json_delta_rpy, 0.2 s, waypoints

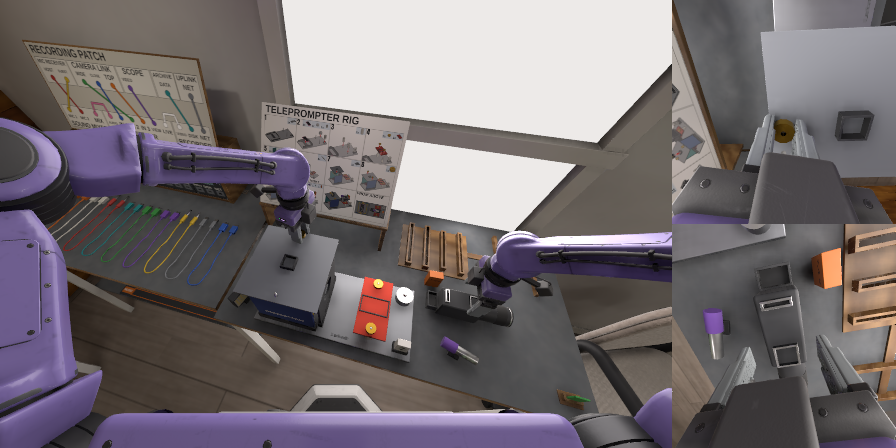R 376 -356 913, 0 1 -100, 97 -25 -1, 76. L 503 92 1015, 0 0 -100, -89 46 0, 24. Base. Head 0 52. Camera 126 0 1529, 62 0 -78, 0 -100 0

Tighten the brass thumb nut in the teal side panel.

{"right": {"position": {"x": -0.1, "y": -0.2, "z": 0.0}, "rotation": {"roll": -0.1, "pitch": 0.0, "yaw": 0.1}}, "left": {"position": {"x": 0.1, "y": -0.4, "z": 0.8}, "rotation": {"roll": -0.4, "pitch": -0.3, "yaw": -37.0}, "grip": 0.00}}
